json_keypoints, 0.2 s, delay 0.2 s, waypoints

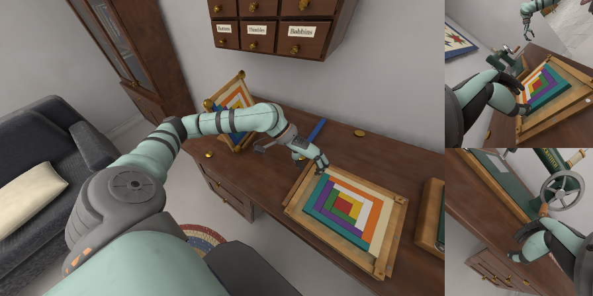R 323 -548 77, 0 0 -100, 100 0 0, 24, tips 12 21 104, 20 58 105, 5 58 105. L 475 61 108, 5 -32 -94, -12 94 -33, 30, tips 12 -18 104, 20 -60 105, 6 -60 105. Base. Head 43 41. Camera 178 49 521, 38 52 -77, 66 -73 -16
{"right": {"points": [323.0, -548.7, 197.3, 300.8, -548.4, 77.3, 345.2, -548.4, 77.3], "thumb": [12.2, 21.0, 104.2], "index": [19.9, 58.1, 105.0], "middle": [5.5, 58.0, 105.3]}, "left": {"points": [468.6, 99.9, 221.0, 471.8, 84.3, 99.5, 477.8, 37.8, 115.7], "thumb": [12.4, -18.1, 104.5], "index": [20.3, -60.3, 105.4], "middle": [5.8, -60.4, 105.0]}, "base": [0.0, 0.0, 0.000], "head": [0.752, 0.722]}

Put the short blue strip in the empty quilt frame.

{"right": {"points": [323.6, -548.5, 197.0, 301.0, -548.3, 77.0, 346.2, -548.3, 77.0], "thumb": [12.3, 21.0, 104.2], "index": [19.9, 56.5, 105.0]}, "left": {"points": [463.1, 172.2, 285.4, 466.2, 166.1, 162.8, 489.8, 121.9, 176.7], "thumb": [12.6, -17.1, 104.5], "index": [20.3, -61.0, 105.4], "middle": [5.7, -61.1, 105.0]}, "base": [0.5, -0.4, -0.001], "head": [0.747, 0.722]}
